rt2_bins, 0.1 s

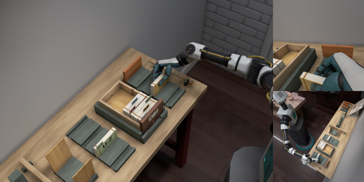R 492 -515 950, 30 67 -68, 94 -35 7, 14, tips 16 29 124, 21 59 125, 4 58 125, -12 56 123, -28 55 109. Base. Camera 290 478 2123, 19 -60 -78, -97 -23 -6

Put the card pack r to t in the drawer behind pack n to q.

0 131 129 144 130 132 128 255 128 128 128 128 128 128 128 128 128 128 127 127 128 128 128 128 128 128
